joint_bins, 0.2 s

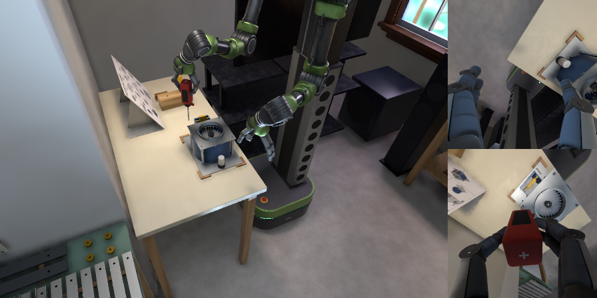R joints -31 21 96 -38 -100 -122, 559 -13 1134, 0 0 -100, -76 65 0, 35, tips 0 -26 144, 12 26 147, -12 26 147. L joints 33 -6 114 42 -105 100, 402 343 1039, 0 -1 -100, 50 -86 1, 126, tips 0 75 146, 12 -74 146, -12 -74 147. Torso joints 823. Base. Camera 857 1047 1867, -29 -64 -71, -91 41 1

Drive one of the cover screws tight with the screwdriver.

128 128 127 128 129 129 41 128 128 128 128 128 128 128 128 128 128 128 128 128 128 128 254 128 128 128 128 128 128 128 128 128 128 128 128 128
